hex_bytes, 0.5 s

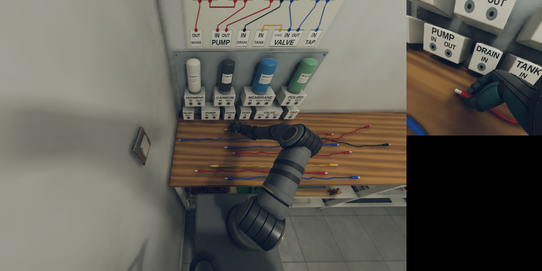R 184 701 601, -46 86 21, 6 -21 98, 8, tips 14 28 104, 19 49 106, 4 50 105. Base. Head 0 52. Camera 1535, 0 79 62, 100 0 0

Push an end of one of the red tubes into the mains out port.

96D82E6EA7B87EE8DEFFF7FA7DC81880580D80280680E807800800800800800
